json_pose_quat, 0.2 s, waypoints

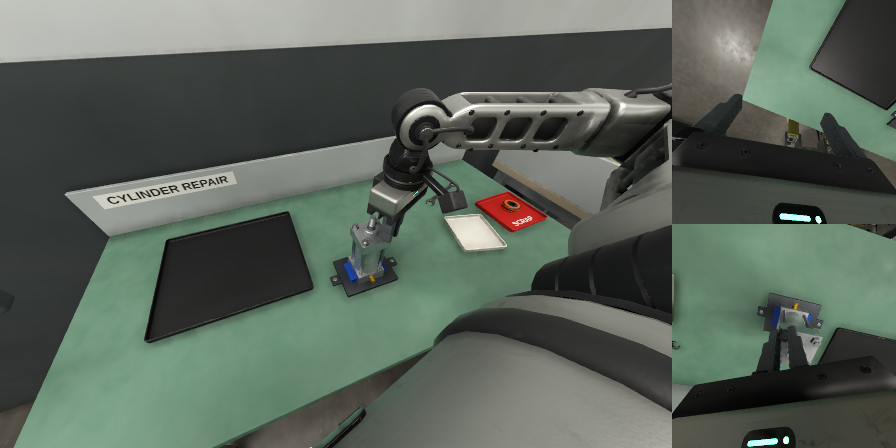R 298 -291 160, 0 0 -100, -24 97 0, 12. L 395 257 252, 0 0 -100, 0 -100 0, 110. Base. Head -33 45. Camera 108 -44 476, 59 -39 -71, -54 -84 0
{"right": {"position": [0.298, -0.291, 0.160], "rotation": [0.001, -0.120, 0.993, 0.001], "gripper": 0.012}, "left": {"position": [0.395, 0.257, 0.252], "rotation": [0.000, 1.000, 0.000, 0.000], "gripper": 0.110}, "base": [0.000, 0.000, 0.000], "head": [-0.575, 0.784]}

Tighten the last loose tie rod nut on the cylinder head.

{"right": {"position": [0.298, -0.289, 0.159], "rotation": [0.001, 0.128, 0.992, 0.001], "gripper": 0.000}, "left": {"position": [0.395, 0.257, 0.253]}, "head": [-0.573, 0.784]}
